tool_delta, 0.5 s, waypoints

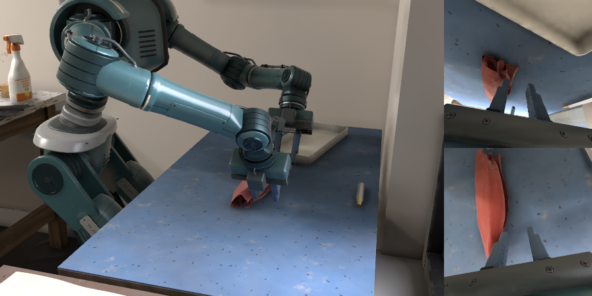R 94 440 1016, 17 82 54, 95 0 -31, 33. L 156 434 1216, -17 81 -56, 96 0 -28, 30. Base. Camera 475, 0 32 95, 100 -1 0

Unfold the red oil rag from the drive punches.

R492480512500500500500 L512492516500500500500 B500500500
